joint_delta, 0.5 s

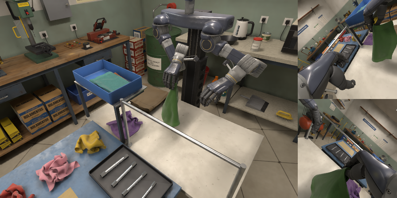R joints -77 49 25 87 -46 -76 20, 454 211 307, 33 11 -94, 90 28 35, 0, tips 16 39 125, 22 51 126, 3 47 125, -13 47 121, -28 49 109. L joints 93 72 -65 91 101 -76 -38, 439 436 311, 15 -9 -98, -85 50 -18, 62, tips 15 -8 124, 21 -85 125, 4 -85 125, -12 -86 121, -28 -88 109. Torso joints 627. Base. Camera 1129 740 845, -55 -59 -58, -71 70 -5

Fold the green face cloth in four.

R500501500500500500500500t504542476i497476488m503488493r500500500l500501500 Lt500500500i500500500m500500500r500500500l500499500 B500500500
